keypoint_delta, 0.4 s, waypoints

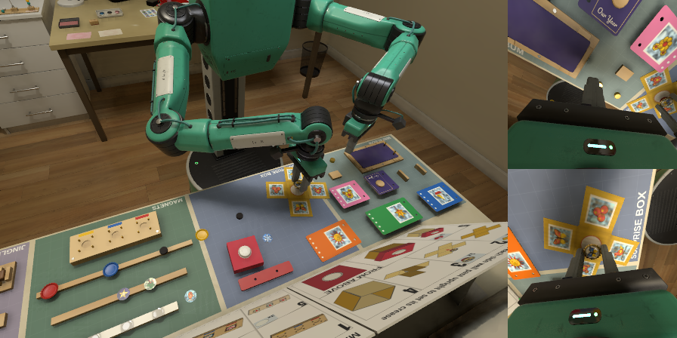R 162 593 494, -1 100 0, -45 0 89, 32. L 328 561 612, 0 100 0, -69 0 -73, 0. Base. Camera 624, 4 74 67, 100 -5 0

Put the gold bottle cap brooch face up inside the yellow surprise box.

R499510498497500504502500495 L500500500 B500500500
